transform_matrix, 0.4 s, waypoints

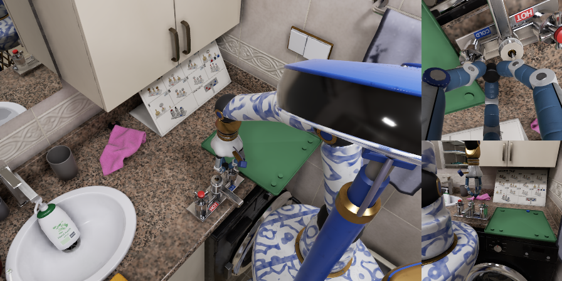R 364 203 151, 1 -1 -100, 32 95 -1, 15, tips 0 -16 146, 13 7 146, -13 8 146. Base. Camera -260 428 1071, 61 -17 -77, -26 -97 1
matrix: -0.949 0.316 0.006 0.364 0.316 0.949 -0.009 0.203 -0.009 -0.006 -1.000 0.151; gripper: 0.015; thumb: 0.000 -0.016 0.146; index: 0.013 0.007 0.146; middle: -0.013 0.008 0.146
base: 0.000 0.000 0.000

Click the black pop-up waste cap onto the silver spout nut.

matrix: -0.950 0.311 0.001 0.353 0.311 0.950 0.002 0.231 0.000 0.002 -1.000 0.154; gripper: 0.000; thumb: 0.000 -0.002 0.139; index: -0.005 -0.003 0.135; middle: 0.006 -0.003 0.135
